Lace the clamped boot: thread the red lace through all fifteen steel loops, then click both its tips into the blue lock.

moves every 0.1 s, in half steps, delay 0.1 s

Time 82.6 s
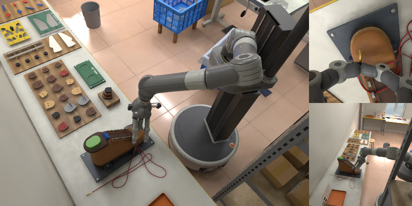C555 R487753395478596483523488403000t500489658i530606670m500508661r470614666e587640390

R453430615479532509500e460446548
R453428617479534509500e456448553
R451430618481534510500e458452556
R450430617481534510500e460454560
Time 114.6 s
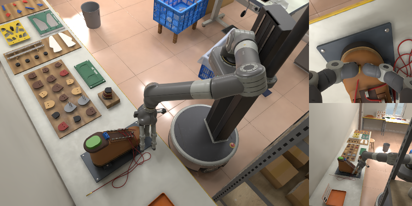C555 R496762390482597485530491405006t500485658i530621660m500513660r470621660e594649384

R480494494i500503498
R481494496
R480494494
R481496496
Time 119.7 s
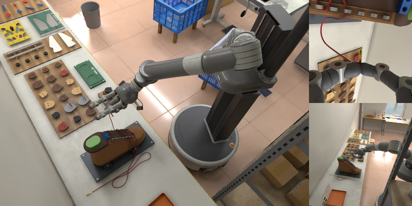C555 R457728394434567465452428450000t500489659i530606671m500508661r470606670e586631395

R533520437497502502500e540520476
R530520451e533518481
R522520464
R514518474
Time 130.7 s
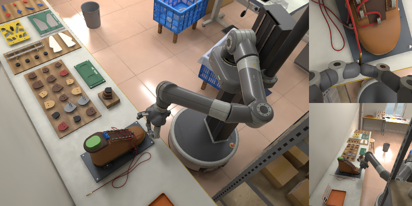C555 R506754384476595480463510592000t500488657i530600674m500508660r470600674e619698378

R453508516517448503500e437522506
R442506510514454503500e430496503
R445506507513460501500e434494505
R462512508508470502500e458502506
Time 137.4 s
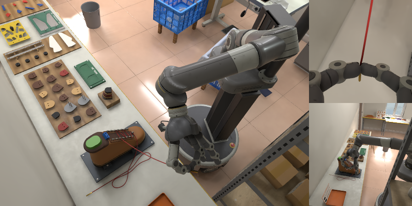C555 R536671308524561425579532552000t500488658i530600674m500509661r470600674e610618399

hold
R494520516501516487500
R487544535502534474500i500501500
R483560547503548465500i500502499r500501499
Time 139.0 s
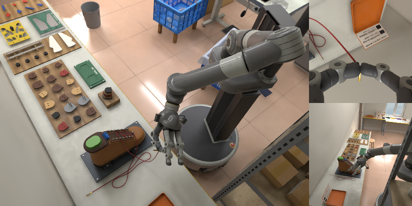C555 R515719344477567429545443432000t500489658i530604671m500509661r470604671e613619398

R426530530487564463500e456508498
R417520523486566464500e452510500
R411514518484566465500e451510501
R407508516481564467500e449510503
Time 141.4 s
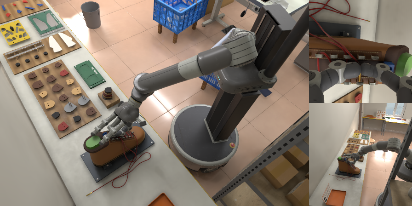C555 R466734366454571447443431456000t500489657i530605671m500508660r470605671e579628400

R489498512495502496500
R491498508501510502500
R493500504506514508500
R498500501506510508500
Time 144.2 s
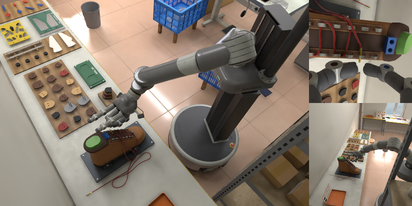C555 R461732377447569450449427454007t500484657i530625657m500514660r470624657e578628400

hold
R492508496494492494500
R486514493489484491500
R484514494490488492500
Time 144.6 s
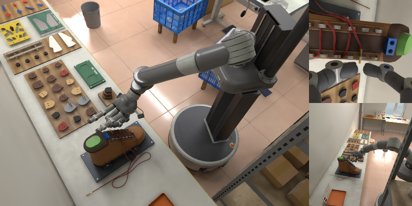C555 R461732376450569447449427454007t500484657i530625657m500514660r470624657e576628401

R489510495493494497500
R496508493497496499500
R495508496
R496506498
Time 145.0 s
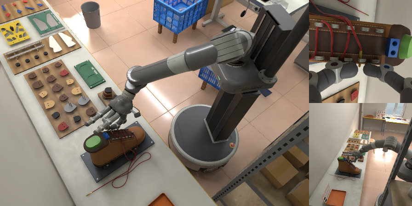C555 R459735375455567441449427455007t500484657i530625657m500514660r470624657e569631404

hold
Rt500499501
hold
Rt500500501m500498500
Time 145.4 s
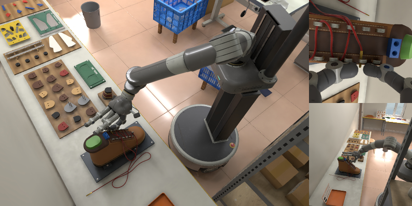C555 R458735374456568441449427455007t500484657i530625657m500514660r470624657e568631404

Rt500504501m500495500
Rm500495500
Rt500504501m500495500
Rt500504500m500496500
Rt500504500
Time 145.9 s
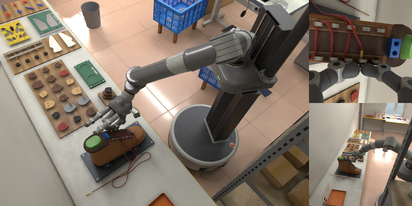C555 R458735374456568441449427455000t500487658i530625657m500510660r470624657e568631404

Rt500500499i500499501m500498498
Rt500500499i500494505m500496497r500496503
Ri500493506r500493505
R498500504498500501500t500502499i500492506m500495498r500493506
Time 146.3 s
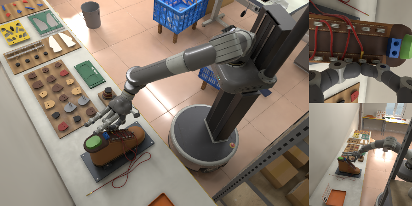C555 R458735374456567441449427455000t500488657i530623658m500509660r470623658e568631404

R495496511495502503500i500492506r500497502
R490494518496508508500i500492506e506502494
R489494524500514512500t500501500i500492505m500497499r500501499
R487496523504520514500i500495503
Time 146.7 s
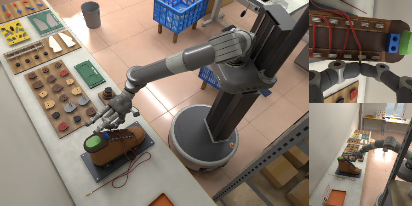C555 R457735376452565440450424458000t500488658i530613666m500508660r470612667e568631404

R483496525507524514500i500498501r500505496
R489498519505518511500t500502499i500501499
Ri500502499
hold
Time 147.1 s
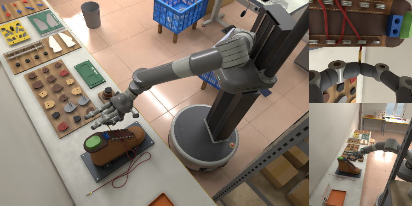C555 R454734381439562450452421462000t500488658i530608669m500507660r470611668e574633400

hold
Rt500503498i500498501m500497498r500504497
R498498504502500499500i500496502m500496497r500503498
R489494524505498497500t500504498i500493504m500495497r500501499
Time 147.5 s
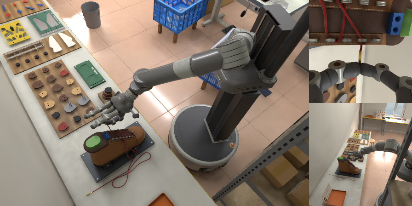C555 R454734381438561451452421462000t500488658i530610668m500507660r470611668e574633399

R480488546509496492500i500492505r500499501e477488523
R472484571512496490500i500492504r500497502e466484532
R469482587514494486500i500494503r500496503e457484540
R468480597516492485500t500503499i500498501m500496498r500498501e452488544
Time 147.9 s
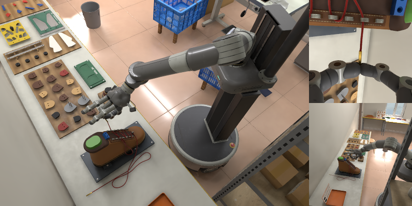C555 R451732388441566453449425457000t500488658i530603673m500508660r470611668e570630404

R469482602516492485500t500503498m500495497e452494544
R468480600516492485500i500501500m500496498r500502499e451500542
R468480600516492485500m500495497e449506543
R468482600518492483500i500498501r500504497e448512544
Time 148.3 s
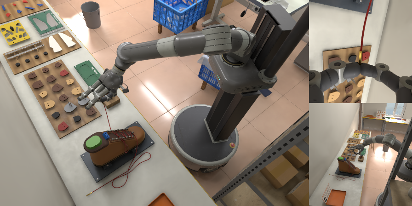C555 R443728413453579460444438445000t500488658i530599674m500508660r470605672e559629413

R468482600518494483500i500499500m500496498r500503497e447516547
R467482599516494485500i500501499r500504497e446518550
R468482600516492485500i500501499m500495497r500505497e444522554
R468482600516492485500i500502499m500496498r500506496e445526558
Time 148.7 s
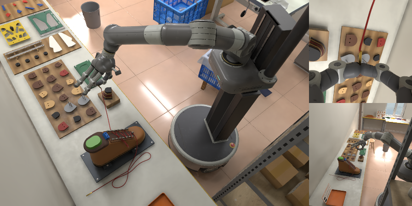C555 R436724435465588469441453434000t500488658i530599674m500508660r470605672e548632423

R468482597516492485500i500500501m500495497r500504497
R473488590516492485500t500504498i500498501r500501499
R482500567514494486500i500496502r500498501
R506526508509496492500t500502498i500499500m500496498r500497502
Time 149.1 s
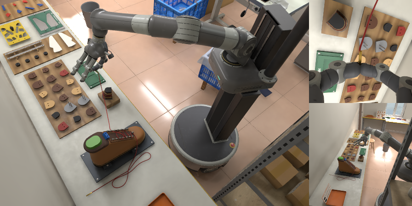C555 R430721457478595479441470425000t500488658i530600674m500508660r470610669e536638437

R527550454507496496500t500502499i500505497m500497499r500499501
R538558427505498497500i500509495r500501499
R538560430505498497500i500509495r500504497
R536560435504498495500i500507496r500505496
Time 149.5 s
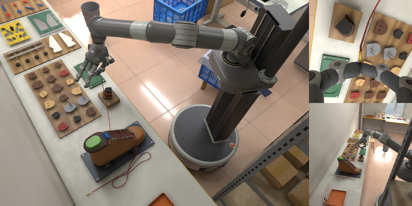C555 R434730452484597484441477422000t500488658i530602673m500508660r470608670e536642432

R536558435504498495500r500502498
R537558433504498495500
R537560433502498496500e522530450
R536560435502498496500i500502499r500499501
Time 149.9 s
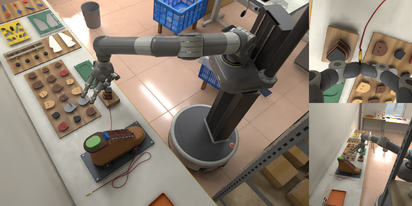C555 R442743437488598486442482421000t500488658i530608669m500508660r470611667e541646421

R535560434504498495500
R537558433504498495500
R536560435504496495500
R531560441
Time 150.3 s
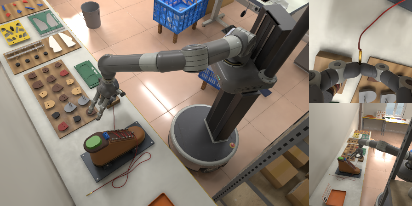C555 R450757423491599489442486420000t500488658i530610668m500508660r470610668e546653411

R523562451502498496500
R507558474
R493554493
R484544508500500500500
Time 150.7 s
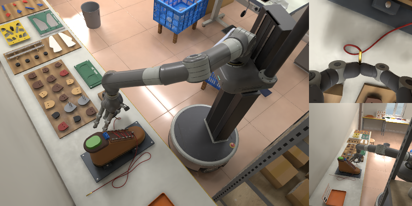C555 R455770412494599491443489418000t500488658i530610668m500508660r470610668e548661406

R483536514
R483524514
R483514511
R484506513
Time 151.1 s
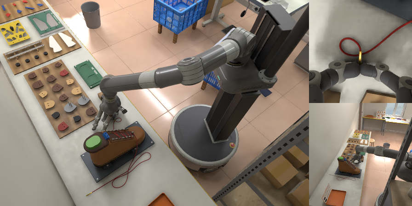C555 R452778415495599491443490418000t500488658i530610668m500508660r470610668e544667409

R486506512
R490504507
R497502502
hold
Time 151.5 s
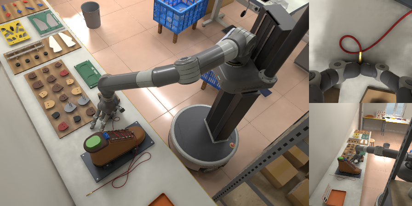C555 R449779417495599491443489418000t500488658i530610668m500508660r470610668e541669412

Rt500502498i500497502m500496498r500498501
Rt500503498i500495503r500497502
Ri500493504m500495497r500495503
R497502502i500493504r500494504
R489500505i500492504r500494503
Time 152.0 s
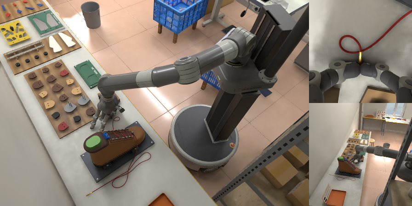C555 R448779417494599491443489418000t500488658i530607670m500508660r470608670e541669412

R481500508500498500500i500493504r500495503
R479502509m500496498r500496502
R486502507i500499501
Rr500499500
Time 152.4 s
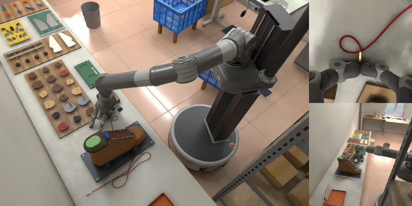C555 R446779418495599491444489418000t500488658i530600674m500508660r470602673e539671415

Ri500499500m500495497r500498501
Ri500497501r500497501
Rr500496502
Rt500502499i500499501m500498499r500498501
Rt500499500i500501500m500501500r500501500
Rt500498500m500502500
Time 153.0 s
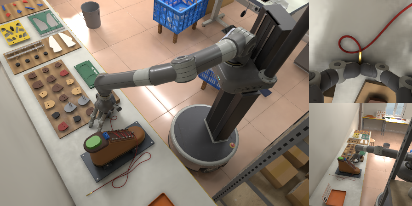C555 R444779418494599490445488418000t500488658i530599674m500508660r470600674e538671415

Rt500496500m500503500
Rt500495500m500504500
Rt500492501i500506496m500508500r500505497
Rt500492501i500508495m500506500r500508495
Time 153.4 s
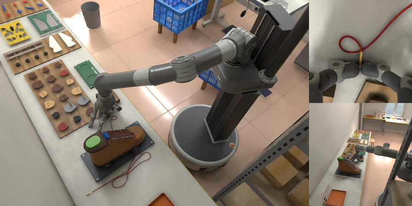C555 R444779418494599490444489418001t500486657i530600674m500510660r470601674e538671415

Rt500493501i500519487r500519486
R501502502t500494501i500519487r500517488
Rt500495501r500513490
Ri500507494r500507495
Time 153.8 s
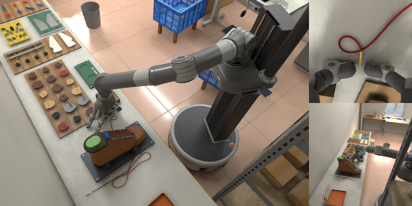C555 R444779418494599491444489418013t500480657i530613666m500516660r470614665e538671415

Rt500497502
R501490502r500502498
R501470502
R511450502t500502501i500503497
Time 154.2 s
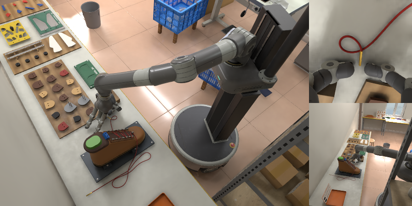C555 R444779418495599491444489418015t500478657i530621660m500516660r470624657e538671415

R529436507t500504500
R549426513i500503497
R568414520i500503497e558418464
R581408521t500502500e568414465
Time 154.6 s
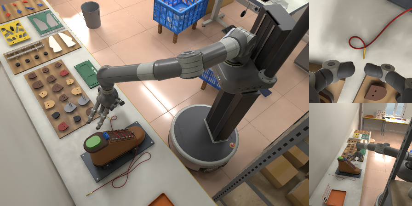C555 R450766420494599490444489418014t500479658i530619662m500516660r470624657e544659411

R585404520i500503497e573412473
R590412510502486499500i500503497
R594424490503464498500i500503497
R591444467506446498500
